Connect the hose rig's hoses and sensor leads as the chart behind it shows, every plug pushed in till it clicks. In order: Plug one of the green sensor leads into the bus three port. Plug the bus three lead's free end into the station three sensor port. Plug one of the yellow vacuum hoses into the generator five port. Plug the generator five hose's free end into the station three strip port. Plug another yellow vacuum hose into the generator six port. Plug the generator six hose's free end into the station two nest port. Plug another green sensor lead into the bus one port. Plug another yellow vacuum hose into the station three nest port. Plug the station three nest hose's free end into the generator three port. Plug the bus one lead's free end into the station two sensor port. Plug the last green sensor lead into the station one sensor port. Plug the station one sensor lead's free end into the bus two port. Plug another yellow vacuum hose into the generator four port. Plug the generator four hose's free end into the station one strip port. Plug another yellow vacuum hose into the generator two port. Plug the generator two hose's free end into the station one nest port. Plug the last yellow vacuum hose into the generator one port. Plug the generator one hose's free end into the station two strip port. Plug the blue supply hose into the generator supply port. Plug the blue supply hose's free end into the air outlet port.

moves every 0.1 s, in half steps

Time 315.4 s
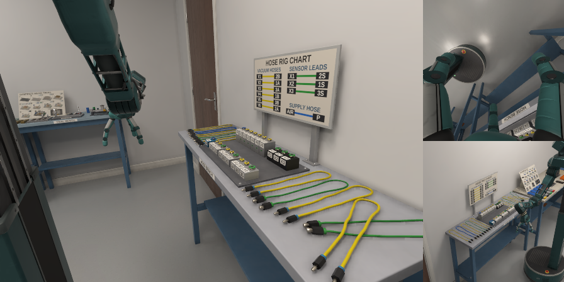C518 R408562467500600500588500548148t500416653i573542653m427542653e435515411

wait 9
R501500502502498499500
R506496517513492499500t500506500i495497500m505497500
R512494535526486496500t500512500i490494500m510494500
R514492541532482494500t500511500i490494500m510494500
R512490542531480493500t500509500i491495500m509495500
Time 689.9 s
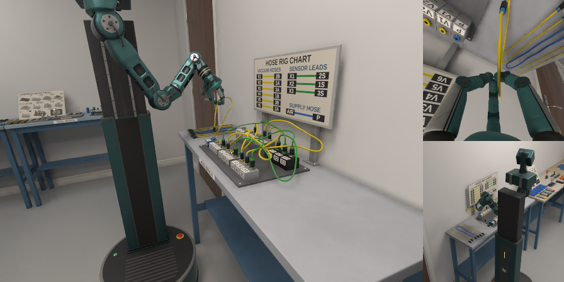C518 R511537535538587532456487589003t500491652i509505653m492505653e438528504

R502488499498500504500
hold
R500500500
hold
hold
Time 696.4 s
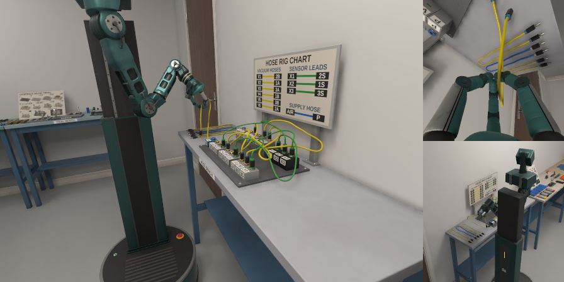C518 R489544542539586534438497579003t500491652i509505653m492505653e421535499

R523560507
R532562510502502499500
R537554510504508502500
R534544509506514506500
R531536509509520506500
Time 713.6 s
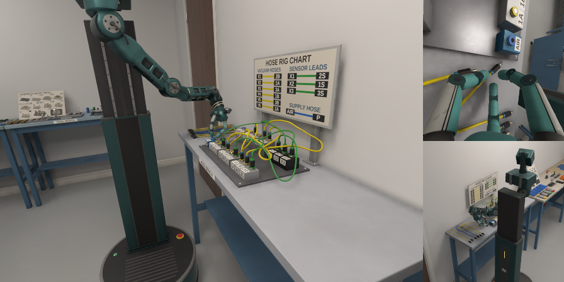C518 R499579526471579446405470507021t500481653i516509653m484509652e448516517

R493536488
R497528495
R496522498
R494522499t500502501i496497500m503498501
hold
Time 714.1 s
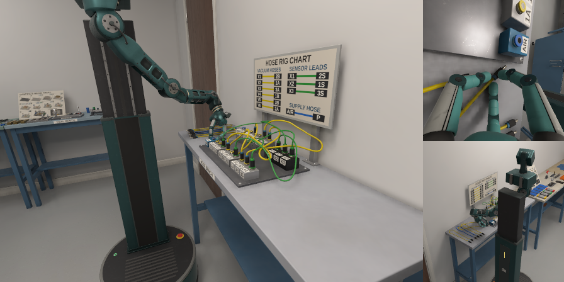C518 R498585524472579446405471507013t500487650i516509653m488507651e449516517

Rt500500503i495497500
Rt500500503i499499500m501499502
Rt500501502
Rt500500501i492495496m503498499
Rt500503499i489493495m507496497
Rm506497497
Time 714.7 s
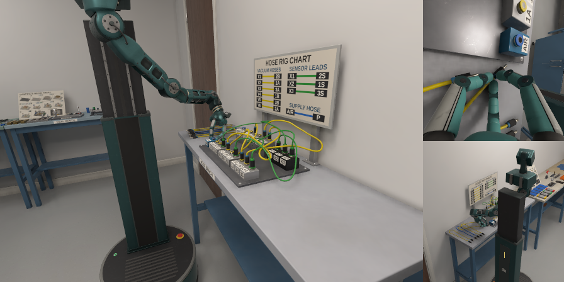C518 R498585524472579446405471507007t500490651i513508653m491505652e449516517

R492514495
R492504495
R493494497
R496486498t500503498
R497476499t500504498m507496497
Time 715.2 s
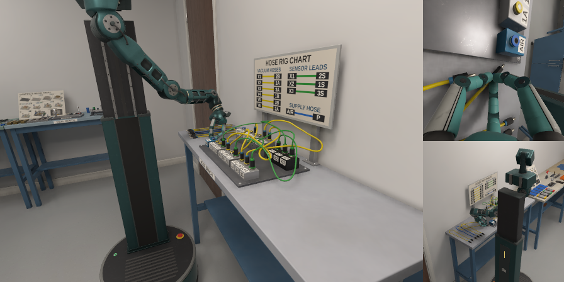C518 R497583524471579446405470507002t500490652i506504650m491505652e447517516

R497468499
R500460500
R500454500
R500462500
hold
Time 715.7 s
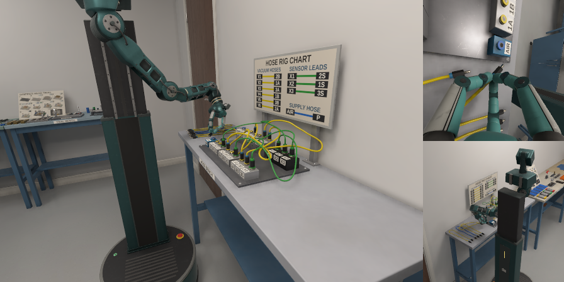C518 R497573524471579446405470507001t500490652i506503650m491505652e446519515

R499496498
hold
hold
hold
hold
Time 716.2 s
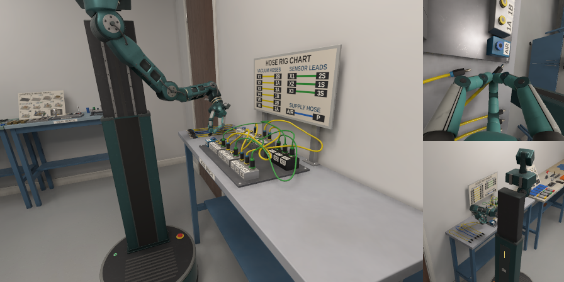C518 R497573524471579446405470507001t500490652i506503650m491505652e446519514

R510468505
R520438509
R524428509503502498500
R520436506507504493500
R518440506510508486500
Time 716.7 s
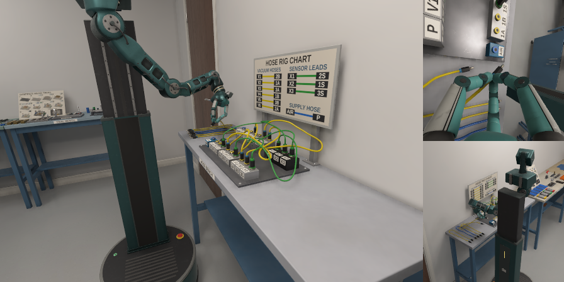C518 R502558526473582450404473508001t500490652i506503650m491505652e449516516

R517440504513510483500
R515440502516512481500
R515440502520514478500
R519444500518514477500
R520446495518514477500
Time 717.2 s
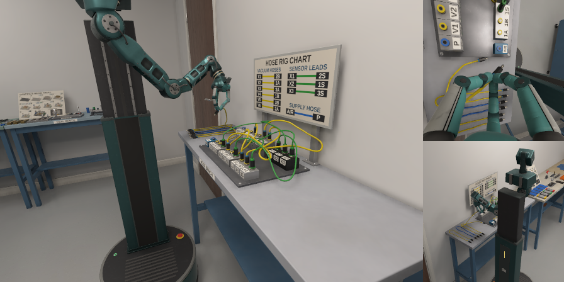C518 R507543527486593467402491516001t500490652i506503650m491505652e450516514

R522452486518514477500
R525460480518514477500
R527468471518512477500
R527476464520514476500
R527484460520514476500
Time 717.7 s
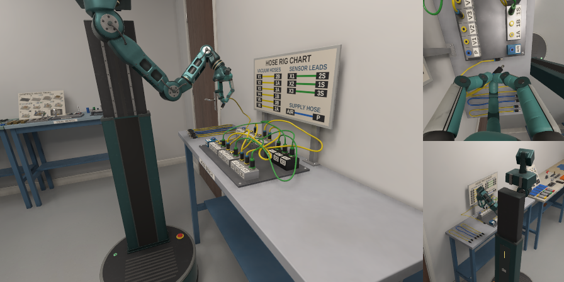C518 R514534521502599483404507527002t500490652i506503650m491505652e451519509

R526490458518514477500
R525496456518514477500
R525498456518514477500
R526500455520512476500
R526500455519512474500
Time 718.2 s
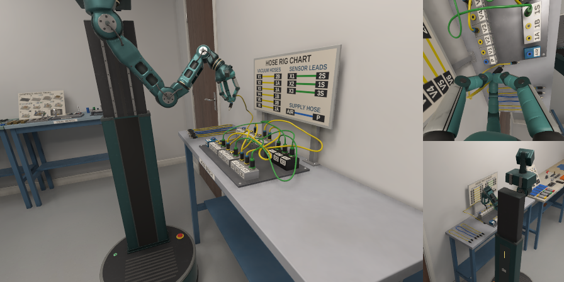C518 R522533509525597501412522543002t500490652i506503650m491505652e447524499

R525500454517514475500
R525498454518514477500
R526498451520514476500
R528500450520514476500
R528500447520514476500
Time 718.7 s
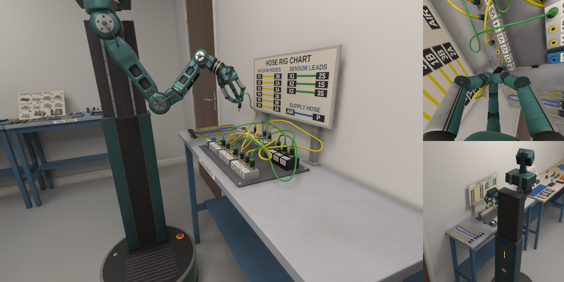C518 R530532497547587513425531558002t500490652i506503650m491505652e441529489

R530498446518514477500
R531498448517512478500
R530500450514510482500
R529500451510508486500
R528500454508506490500
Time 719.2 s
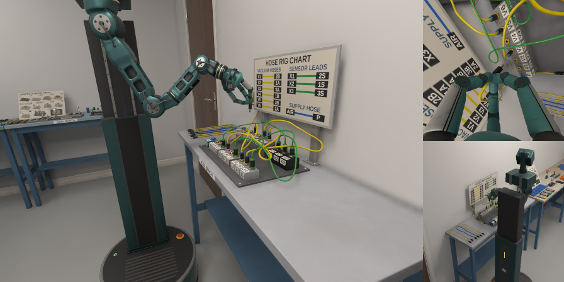C518 R539532483562576519436534569001t500490652i506503650m491505652e438532482

R527498457
R523498462
R514498477499500498500
hold
hold
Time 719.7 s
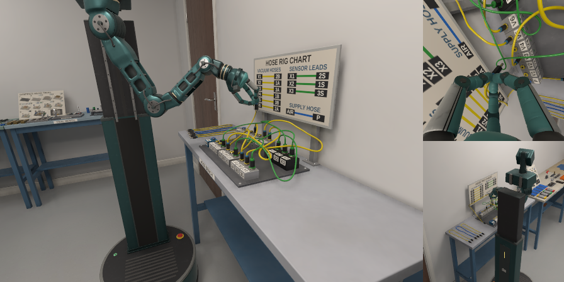C518 R543531477563575520438534570002t500490652i506503650m491505652e440531479

hold
hold
hold
hold
R511514498506496501500m507496496
